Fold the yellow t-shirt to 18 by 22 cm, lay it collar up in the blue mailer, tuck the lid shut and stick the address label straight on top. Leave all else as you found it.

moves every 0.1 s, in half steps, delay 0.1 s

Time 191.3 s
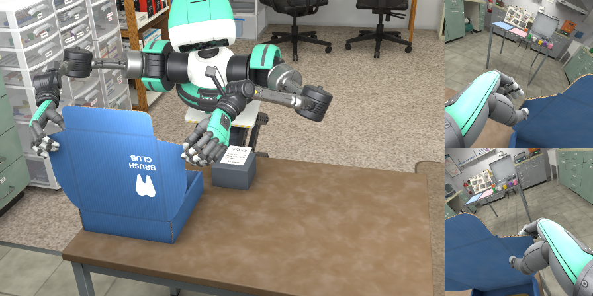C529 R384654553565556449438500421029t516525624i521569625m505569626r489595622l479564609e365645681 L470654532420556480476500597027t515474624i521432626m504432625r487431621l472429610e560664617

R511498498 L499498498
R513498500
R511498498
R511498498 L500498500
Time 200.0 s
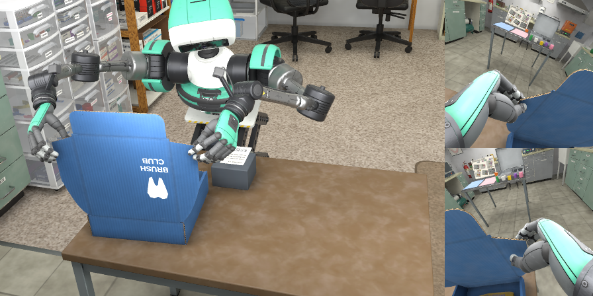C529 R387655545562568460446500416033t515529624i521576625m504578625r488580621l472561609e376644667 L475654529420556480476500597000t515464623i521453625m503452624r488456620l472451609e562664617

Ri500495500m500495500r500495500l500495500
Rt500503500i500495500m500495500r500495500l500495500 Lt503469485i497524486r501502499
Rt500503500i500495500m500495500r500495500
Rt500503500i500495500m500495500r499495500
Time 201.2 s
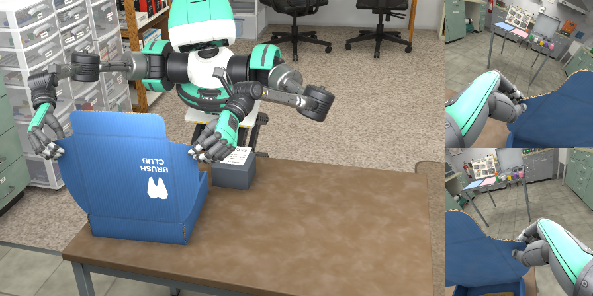C529 R387655545561568460446500416003t515540625i521556626m504560626r487564622l472553609e376644667 L475654529420556480476500597000t515464623i521453625m504452624r488455621l472451609e562664618

Rt501513495i500492497m500497498r500498500
Rt503527487i499486493m500494496r501497499
Rt505536480i499481490m500491495r501495499
Rt505533481m500490495r500496499
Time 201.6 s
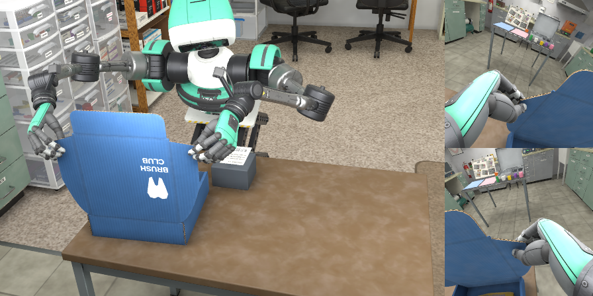C529 R387655545562568460446500416000t515543624i521554626m504558625r487564621l472553609e376645667 L475654529420556480476500597000t515464623i521453625m504452624r488455621l472451609e562664617

Ri500479490m501489495
Rr500497499
Rt507532482r500496499
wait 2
R500498503500508500500 L501498502500496500500t503470486i497525486
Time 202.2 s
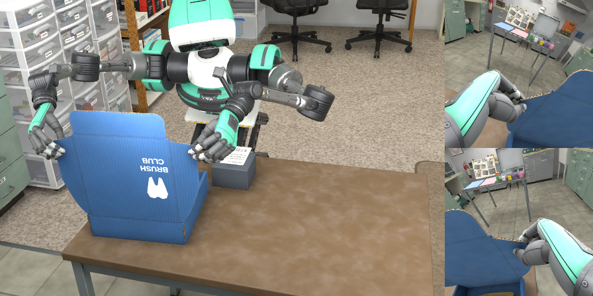C529 R387655545562568460446500416000t514544623i518555625m505558625r487562621l472553609e376645667 L475654529420556480476500597000t515464623i521453625m504452624r488455621l472451609e562664617

R501500507500514500500 L503498503500494500500
R504500510500518500500e488476523 L501498504500492500500e505492503
R505500512503520500500 L501498504498490501500
R505500512503522500500 L501498504498488501500
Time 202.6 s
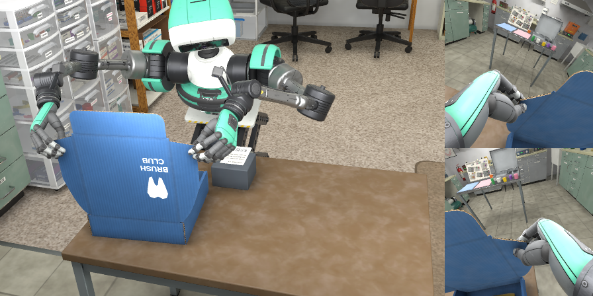C529 R387655546558568455439500420000t514544623i518555625m505558625r487562621l472553609e374642670 L475654530421556477472500596000t515465624i521453624m504452624r488455621l472451609e562664618

R508500512500524500500 L501500504500488500500
R508500512500526500500 L500500506502488499500
R509500513503526500500 L498498507500488500500
R512500514503526500500 L498498507500486500500
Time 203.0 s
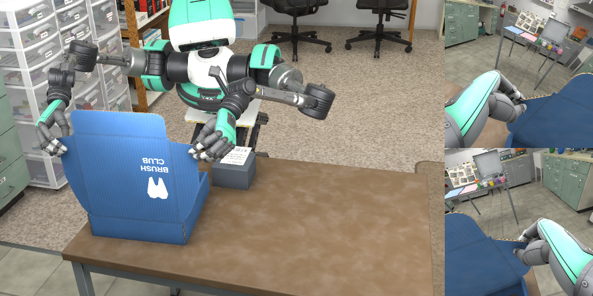C529 R388655548550568446427499432000t514544623i518555625m505558625r487563622l472553609e373637675 L475654530423556470464500593000t515465624i521454624m504452624r488455621l472451609e562663618

R515500514503528500500 L498498507500486500500
R515500514502528499500t508531483i501479490r501494498 L497498508500486500500
R513502512502528499500 L497498508500486500500
R513500512500528500500 L495498507500486500500
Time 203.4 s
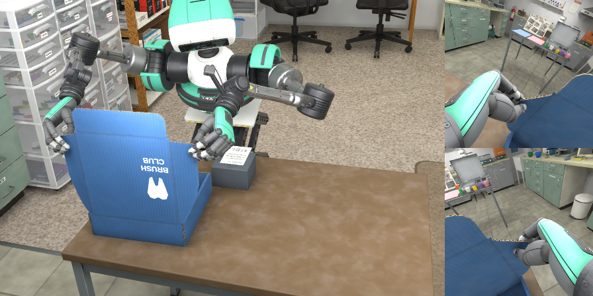C529 R390655551539568438415500447000t513544623i519554625m505559626r487565622l472553609e374631677 L475654531426556463455500589000t515465624i521454624m504451624r488455621l472451609e562663617

R516500513500526500500e513490491 L495498507500488500500
R518500511502526499500i499481491 L497498508500488500500
R518500508502524499500 L495500510500488500500
R518500508502522499500 L494498508500488500500e490490498
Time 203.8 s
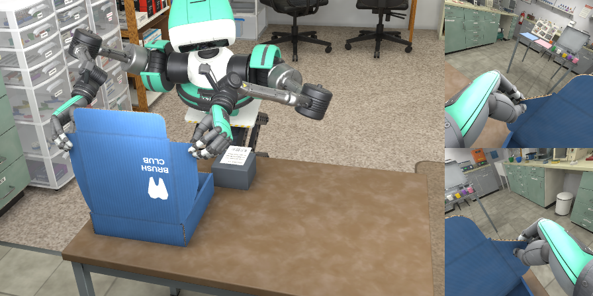C529 R392655553526568431407499464000t514544623i521554625m505559626r488565622l472553609e377629676 L474654532430556456447500585000t515465624i521454624m504451624r488455621l472451609e560663617

R518500508502522499500 L494498508500490500500
R517500507502520499500 L494498508500490500500
R515500505502516499500e515500484 L494502505500492500500
Re506504489 L493500504
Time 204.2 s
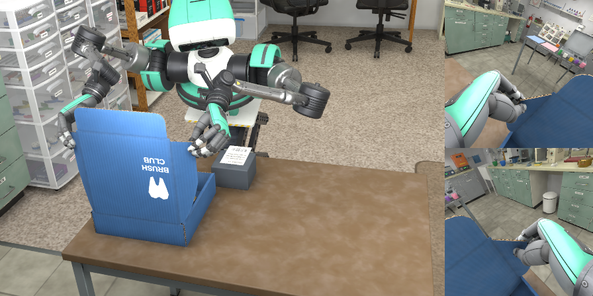C529 R394655555515568428402499479000t514544623i521554625m505559626r488564622l472553609e381626674 L474654533434556450440501580000t515465624i521454624m504452624r488455621l472451609e558661616

Rt509531483r500493497
R506500500502500499500
hold
hold
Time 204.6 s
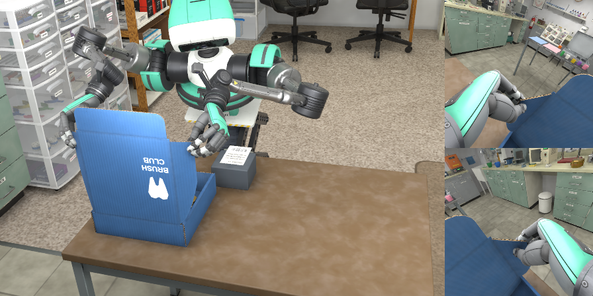C529 R394655555512568428402499483000t514544623i521554626m505559626r487564622l472553609e381626673 L473653534435556449438501579000t515465624i521453624m504452624r488455621l472451609e557661616

hold
R506500500502502499500t509526487i499483493m499490495r500495498 L495500504500498500500t503474489i497520489m501507496
R508502501t508522490i499485494m499491496 L495500507500496500500t502478492i498518491m500506497r500502499
R510502502502504499500t508520491i498487494 L494500508501494502500t502481493i498517491m500505497r500501499
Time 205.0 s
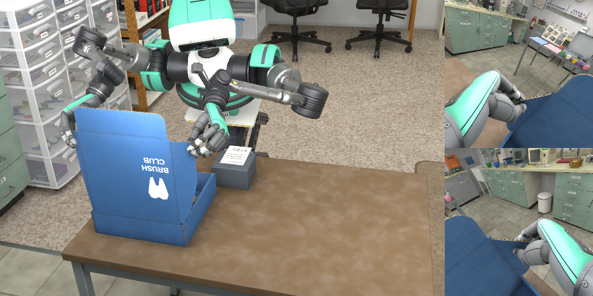C529 R394655555511568428401499484000t515544623i523554626m504559626r487564621l472553609e381626673 L473654534436556448437501578000t515465624i521453624m505451624r488455621l472451609e557661616

R511502501t508518492i496488495m500492496r500496498 L492500509501494502500t502482494i498517492m500504498
R511502501502504499500t508517493i498488495m500493497 L489502509500492500500t502484494i498516492
R514502501502504499500t508516494i499488495r501497499 L488500510500492500500t502485495i498515493
R515502503502504499500t508515494m501493497 L486500512500492500500
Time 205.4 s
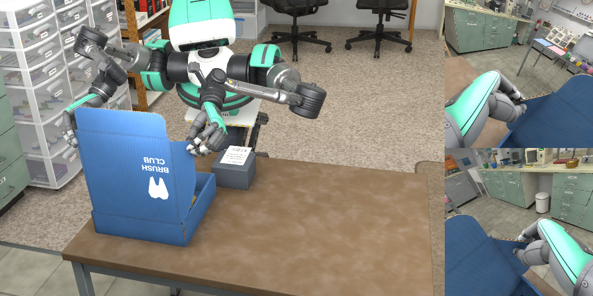C529 R395655556509568427401499487000t514544623i521555626m503559625r487563621l472553609e382626672 L473654535439556444433500574000t515465624i521453625m505451624r488455620l472451609e555661615

R517502501502504499500t508514494i499488495 L485500510500492500500t501486496i498515493m500503498r500500501
R520502499502504499500 L485500510500492500500
R520502499t507513495 L482500510502492499500t501486496
R520502499500502497500 L484500509502492499500
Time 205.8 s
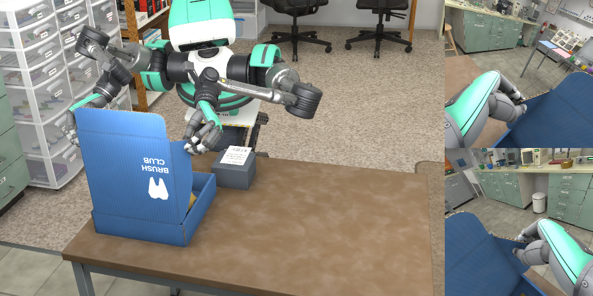C529 R397655556506568427400499491000t516544623i522556626m504559625r488562621l472553609e384625671 L471654537442556440428500569000t515466624i520453625m505452624r488455621l472451609e552660614

R521502500500502497500t506512495 L482500510499492498500i499514493m500502499r500500499
R523502499502502499500m500494498r500501501 L485500510499494498500i499514494m500501500
R521502497 L485498510500496500500
Rm500495498r500500501
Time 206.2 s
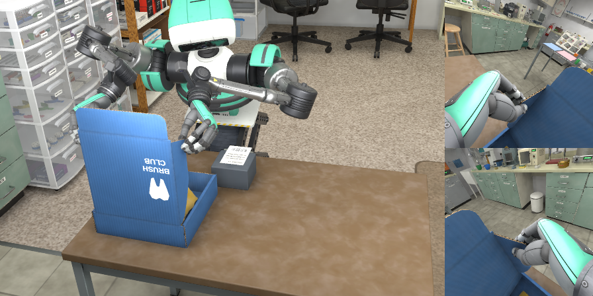C529 R399655556504568427400500494000t517544624i522557626m504558625r488562621l472553609e386625670 L469654538447556437424500565000t516466625i521452625m505453624r488455620l472451609e548660613

R511502498 L493498504500500500500
hold
Rt504512495m500496498r500498499
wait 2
R510500502t502506498i499493497m500498499 L494498505t500493498i499507497
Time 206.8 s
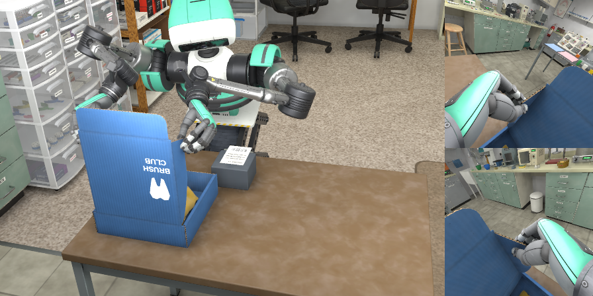C529 R400655556504568427400500494000t517544624i522557626m504557625r488560621l472553609e387625669 L468654538447556436423500563000t516466625i521452625m505453623r488455620l472451609e547659613

R512500505t501500500i500499500m501500500r500501501 L491498508t500501500i500499500
R515498508t500499500i500501500m500501500r500502501l500501500 L489498509m500499500r500499500l500499500
R515498508t500498500i500501500m500501500r500503500l500502500 L489498509t500501500i500498501m500498500r500498500l500498500
R515500508t500497500i500500499m500501499r500503500l500503500 L489498509t500501499i500497501m500497500r500497500l500497500
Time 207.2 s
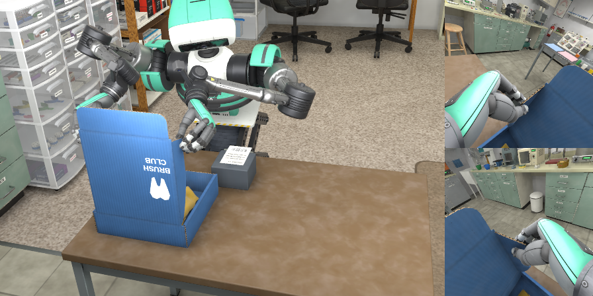C529 R401655557504568427400500494001t518544624i523560627m504560626r488561621l472553609e386624670 L468654539447556436423500564001t517469625i521452625m505453623r488455620l472451609e547659613

R514500507t500496500i500500499m500501499r500504500l500504500 L489498509t500502499m500496500r500496500l500496500
R517498507t499489500i499504498m500507499r500508500l500509500e497508497 L488498508t499507499i500494498m500488501r499486501l500489500e494492500
R518498506t498489500m500507499r500506500l500508500e498510494 L487498506t499506500i500484498m500487501r500488501l500487500
R520500504t498491501i498501498m500506499r500503500l500508500e502506493 L487498506t499502500i500483497m500489501
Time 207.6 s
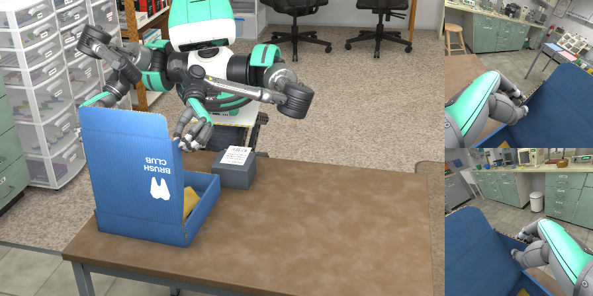C529 R403654559505568427400500493011t517539624i523565627m504565625r488566621l472558609e386625670 L466653541447556436423500564010t516471624i521445627m505447624r488449620l472445609e546659613

R520498501r500499500 L487498506t499498500i499487497m499494501r500493501l500493500
R521498500i498497499m501501500 L487498506t499496500
R520498499i499495499m501498501r500497500 L485500505i499501500r500496500
R519500494i500494499m500497501 L486500502i500507502
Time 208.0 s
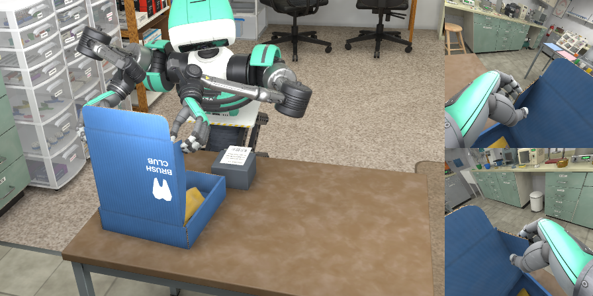C529 R406655559505568427400500493025t515529625i521569625m504571625r488570621l472566609e386625669 L464653542447556436423500564027t515472624i521427623m504433626r487437622l472434609e544658613

R519500494i500493499r500497500 L486500502i500509502m501504499r500499500
R519500494i500493499 L487500503i501510501m501505499
R519500494i500493499r499498500 L486502502i500511500m500502500
R518500493i500493499r500499500 L487502500i500510499
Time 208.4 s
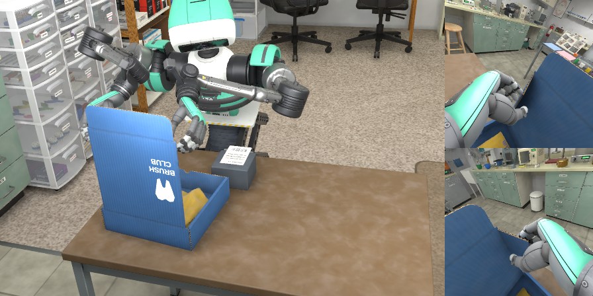C529 R408655558505568427400500494023t515529625i520567625m504568626r488567622l472566609e388625668 L461653542447556436423500564023t515471624i521430626m504436625r488435622l472433609e542658612

R516500491i501493499m500499500r500501500 L489502499i500509498m500499500
R513498494i501497500m500498500 L493500498i500502499
R510498496i501502501m500497500r500499500 L494498500i500497500
R506500498i500504501r500499500 L496498501
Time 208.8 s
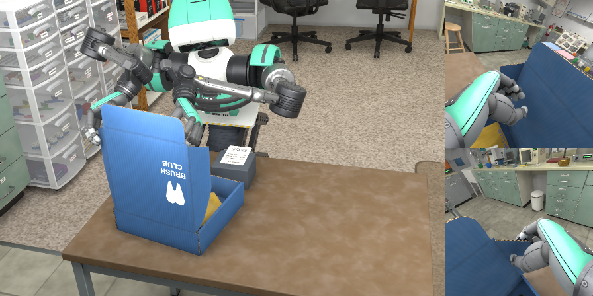C529 R411655557505568427400500493019t515529625i521560624m504567626r488568622l472566609e390625666 L459653542447556437423500564017t515471624i521440625m504436625r487435622l472433609e540658612

Rr500498500 Li500497500
hold
hold
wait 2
Rr500498499
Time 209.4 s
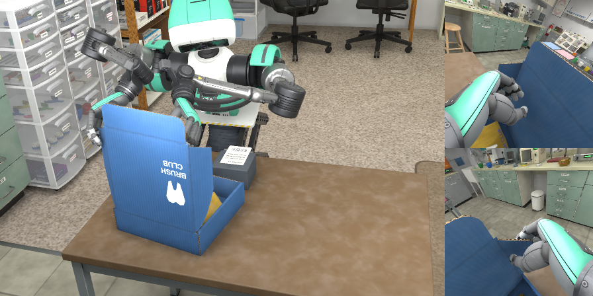C529 R412655556505568427400500493020t515529625i521564625m504565626r487567622l472566609e390626665 L458653542447556437423500564020t515471624i521436625m504436625r487435622l472433609e539658612

L502500499
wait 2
Rr500499500
hold
L501498504t500503500i500497500m500497500r500497500l500497500
L507490508499506496500t500509500i500491500m500491500r500491500l500491500
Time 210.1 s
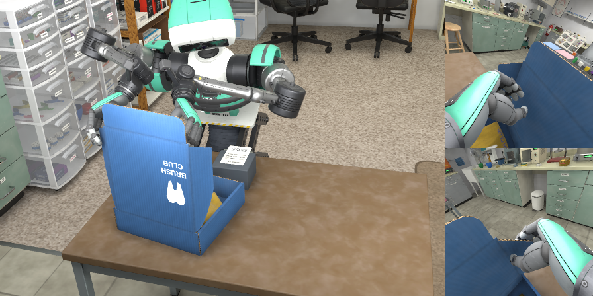C529 R412655556506568427400500493020t515529625i521564625m504565626r487566621l472566609e390626665 L458654541447556437423500564020t515471624i521436625m504436625r487435622l472433609e539658612

R500498503500496500500 L512482514498510489500t500510500i500490500m500490500r500491500l500490500
R500498503500494500500 L516474518498514486500r500493500
R498498504499494498500 L517472520498514486500
R498498504499494498500 L516470518497516484500
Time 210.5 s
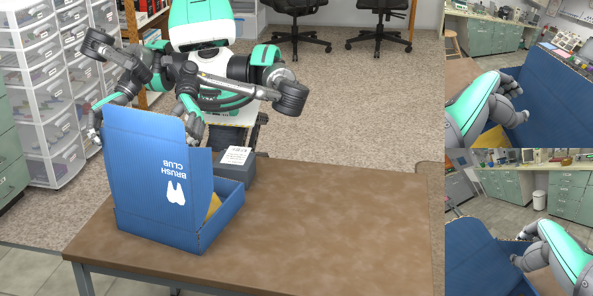C529 R412655557507568427400500490020t515529625i521564625m504565626r487566621l472566609e389626666 L460651544447559439428506569038t515480624i521426625m504426625r487426622l472423609e543657613

R500498503498492501500 L516468515497516481500e525478508
R500498503498492501500r500501500 L513466515497518481500e522478507
R498500504499492498500 L512464511497518481500e519478507
R497500503499492498500 L505464506497520481500
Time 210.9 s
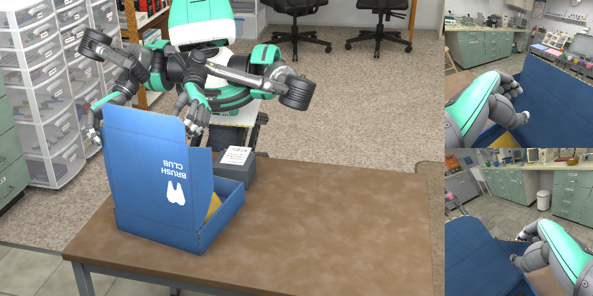C529 R412655557511568427401500485020t515529625i521564625m504565626r487566621l472566609e387626668 L464644547448564444438516577040t515481624i521425625m504425625r487425622l472423609e548653614

R497500503500492500500r500499500 L503458500497520479500
R497498503500492500500r500498500 L502452499496522477500
R500498503499490498500 L500448500496522477500
R498498504497490500500e488498513 L499446498496522480500
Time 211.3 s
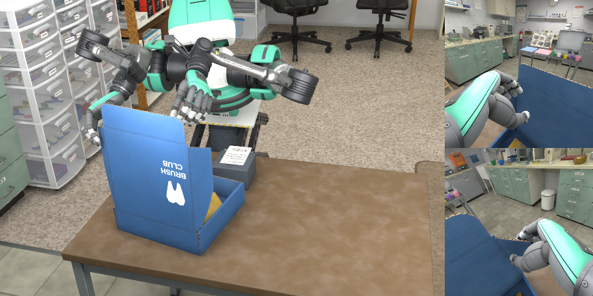C529 R411655558516567428402500479020t515529625i521564625m504565626r487566621l472566609e384627670 L465636548450571451453526585040t515481624i521425625m504425625r487425622l472423609e549648615

R498498504497490500500 L497446497497522479500
R497498503500492500500 L499446496496522477500
R497500503500490500500 L497450497496522477500
R498500504499490498500 L498458494494522478500e489470509
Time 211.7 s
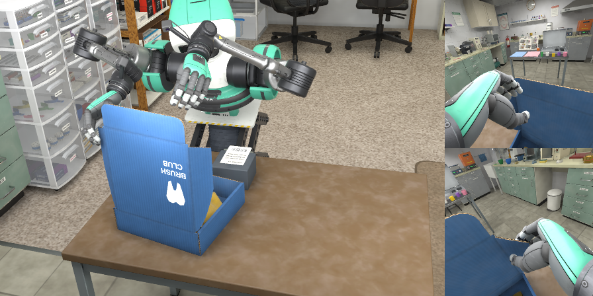C529 R411655558521567428404500473020t515529625i521564625m504565626r487565621l472566609e382627672 L464625548455578457472534590040t515481624i521425625m504425625r487425622l472423609e547642616

R498500504497490500500 L495464494494522478500
R497498503497492500500 L498474494496522477500
R498500501500490500500 L496486493495522476500
R498500501500490500500 L492490488495524476500
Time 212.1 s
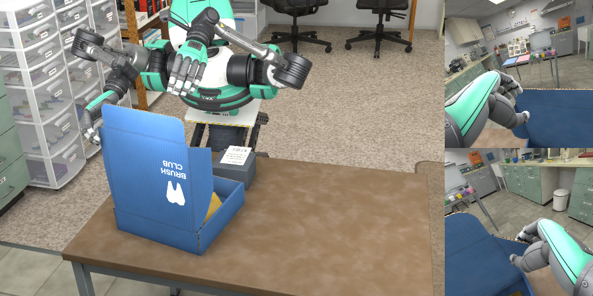C529 R411655559526566429406500466020t515529625i521564625m504565626r487565621l472566609e379628674 L464618546462584462493539592040t515481624i521425625m504425625r487425622l472423609e544637618

R497498503499490498500 L488492484495526473500
R498498504499492498500 L489492481495528473500
R498498504497492500500 L487492479495526473500
R500500503498492501500 L486494478495522476500
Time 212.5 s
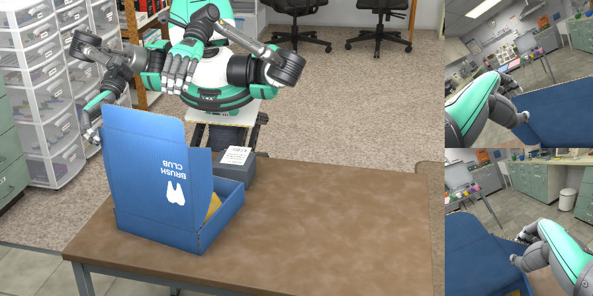C529 R411655559531565431409501460020t515529625i521564625m504565626r487565621l472566609e376629676 L462617543472590465519541589040t515481624i521425625m504425625r487425622l472423609e538635618

R498498501500492500500 L485494476496520480500
R497498503499492498500 L485496476497516484500
R497498503499492498500 L488498476496512490500
R498500504500492500500 L489504481498506494500
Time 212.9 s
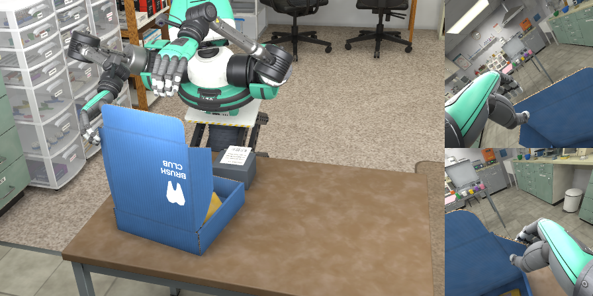C529 R411655559535565432411500454020t515529625i521564625m504565626r487565621l472566609e374631678 L460616538481592467538538584040t515481624i521425625m504425625r487425622l472423609e529631619

R498498501498492501500 L491512481
R501500502497494500500 L491532481499500498500
R498500501499496498500 L493548482
L495536488
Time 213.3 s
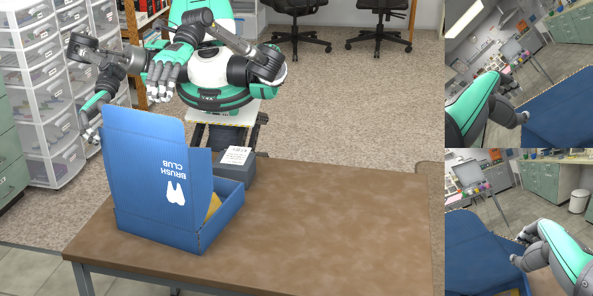C529 R410655560539564434414500449020t515529625i521564625m504565626r487565621l472566609e373632679 L457619534483593467542537583040t515481624i521425625m504425625r487425622l472423609e524632620

hold
hold
hold
hold
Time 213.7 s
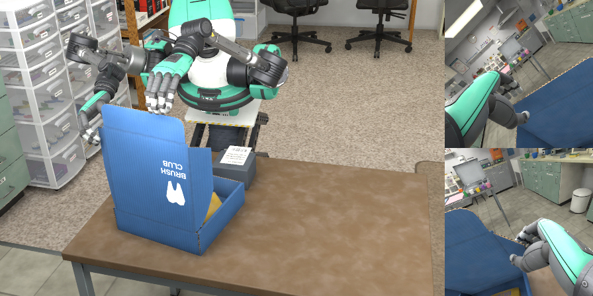C529 R410655560540564434414500449020t515529625i521564625m504565626r487565621l472566609e372632679 L457624532483593466542538583040t515481624i521425625m504425625r487425622l472423609e526635618

hold
hold
R500500500
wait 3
Rt500506500i500495500m500494500r500495500l500495500 L499504498
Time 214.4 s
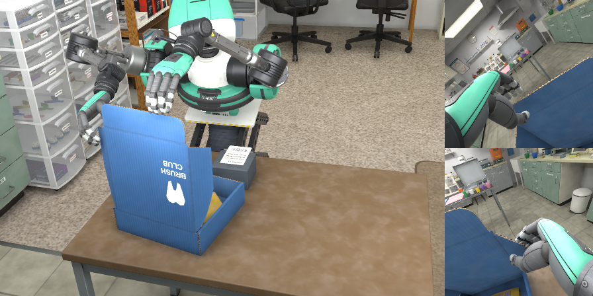C529 R410655560540564434414500449020t515529625i521564625m504565626r487565621l472566609e372632679 L457624532483593466542538583040t515481624i521425625m504425625r487425622l472423609e526635618

L499510498
Ri500495500m500494500r500495500l501494500 L497514497
Rt500505500i500495500m500494500r500495500l501494500 L498516494
Rt500505500i500495500m500494500r500495500l500495500 L498516494
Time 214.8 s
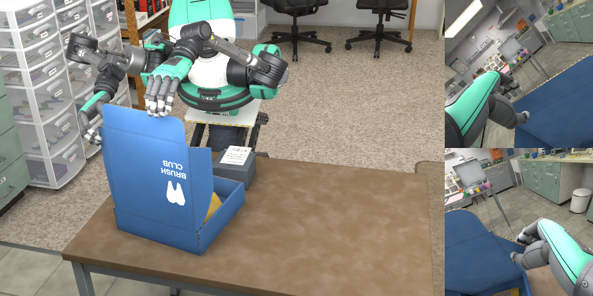C529 R410655560540564434414500449009t515535625i521559626m504559626r487559622l472561609e372632679 L456626532483593466542538583040t515481624i521425625m504425625r487425622l472423609e526636618

Rt500505500i500494500m500500499r500495500l500495500 L499516496
Rt500505500i500494500r500495500l500495500 L499514496
Rt500507497i500496498m500496498r500494500l500495500 L497512497
Rt502520491i499489495m501491498r501497499
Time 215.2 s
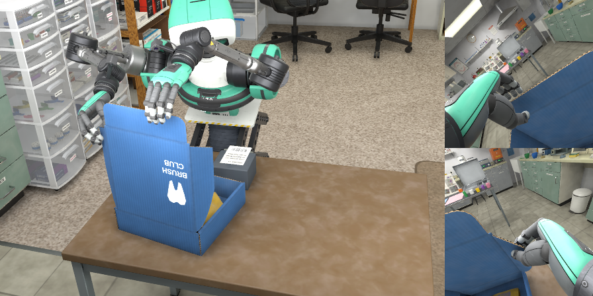C529 R410655560540564434414500449002t515539625i521554627m504557625r487554622l472554609e372632679 L456630530483593466542538583040t515481624i521425625m504425625r487425622l472423609e527638617

Rt504532482i498484491m501488496r501495498
Rt505534481i498483491r501494497
R501498502i500482491m500490495r501495498l500499500
R501498502500500500500t504533482
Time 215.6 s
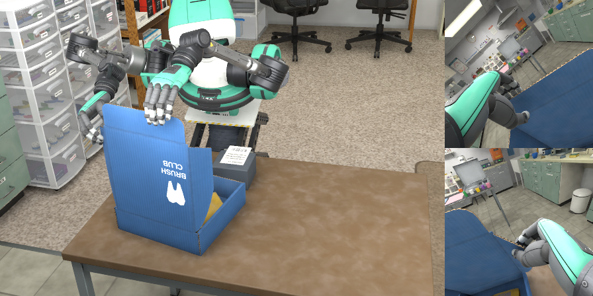C529 R410655560539564434414500449000t517541624i523553625m504553625r487552621l472551609e372632679 L456630530483593466542538583040t515481624i521425625m504425625r487425622l472423609e527638617

Ri495483492
hold
hold
hold
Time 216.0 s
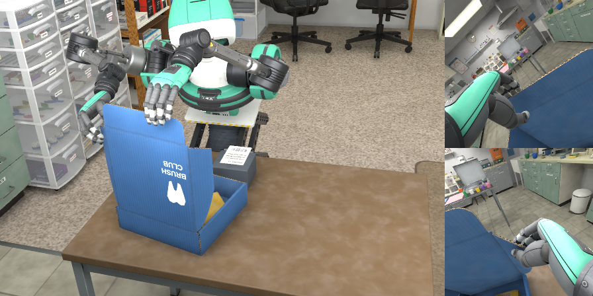C529 R410655560539564434414500449000t517541624i526553625m503552625r488552621l472551609e372632679 L456630530483593466542538583040t515481624i521425625m504425625r487425622l472423609e527638617

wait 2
Lt500494500i500504500m500505500r500505500l500506500
Ri493482491
Li500504500m500505500r500505500l500506500
Lt500496500i500504500m500505500r500505500l500505500
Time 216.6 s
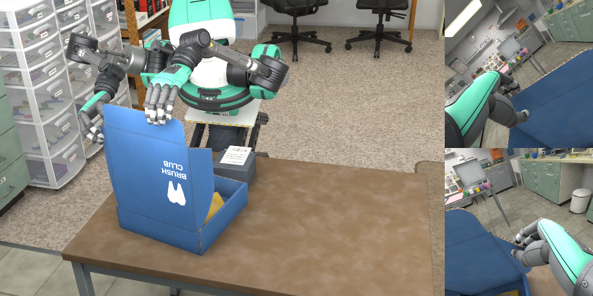C529 R410655560539564434414500449000t517541624i525553625m503552625r488552621l472551609e372632679 L455630530483593466542538583033t515477624i521428625m504429625r487429622l472427609e527638617

R500498503 Lt500496500i500504500m500505500r500505500l500502500
Li500504500m500505500r500505500l501500500
Lt500496500i500504500m500505500r500505500
Lt500496500i500504500m500505500r500505500l500499500
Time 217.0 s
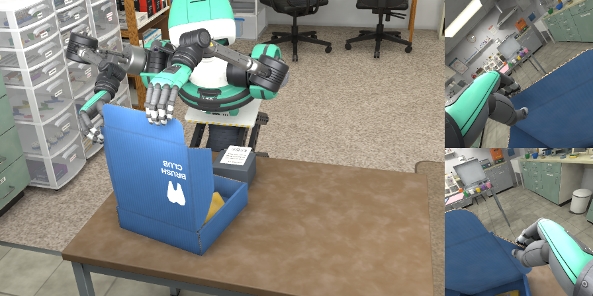C529 R410655560539564434414500449000t516541624i520553625m503553625r488552621l472551609e372632679 L456630530483593466542538583023t515472624i521433625m504435625r487434622l472430609e527638617

Ri499482491m502490494 Lt500496500i500504500m500505500r500500499
Lt500496500i500504500m500505500r500499500
Lt500496500i500504500m499500500r500498500
Lt500496500i500504500m500499500
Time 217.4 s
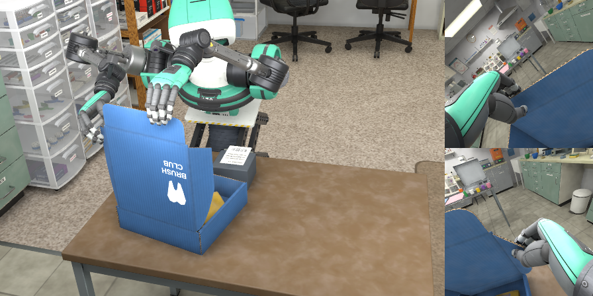C529 R410655560539564434414500449000t516541624i522553625m504552624r488552621l472551609e372632679 L455630530483593466542538583014t515468624i521438625m504440626r487436621l472429609e527638617

Lt500496500i500504500
Lt500496500i500505500
Lt500496500i500499500
Lt500496500i500499500
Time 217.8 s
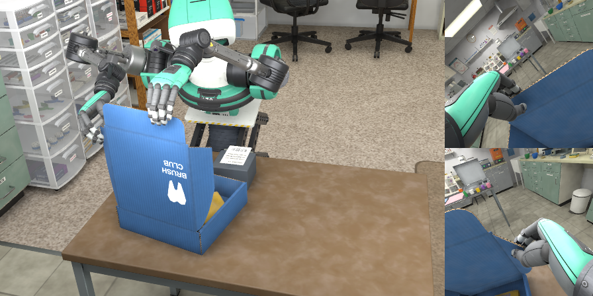C529 R410655560539564434414500449000t516541624i523553625m504552624r488552621l472551609e372632679 L455630530483593466542538583008t515463624i521441626m504439626r487435622l472429609e527638617

Lt500496500
Lt500496500
Lt501492497i500507498m500504499r500502499l500501500
Lt502481491i499514495m500508497r500503499
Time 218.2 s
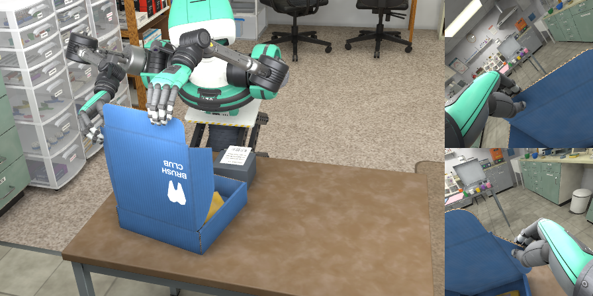C529 R410655560539564434414500449000t516541624i523553625m504552624r488552621l472551609e372632679 L455630530483593466542538583004t515458624i521440626m504439626r487435622l472429609e527638617

Lt504471484i499519492m500511496r500504499l500502500
Lt504469483i499520492m500510496r501504499l500502500
Ll500502500
L501498502t504471483m501510495l500502500
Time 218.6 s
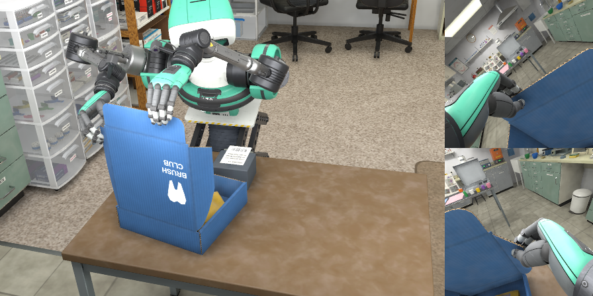C529 R410655560539564434414500449000t516541624i523553625m504552624r488552621l472551609e372632679 L456631530483593466542537583000t516454623i523443625m504442625r487438621l472431609e527638617

Li494519491l500502500
Ll500502500
hold
Lt502471483i489520490m500509496l500502500
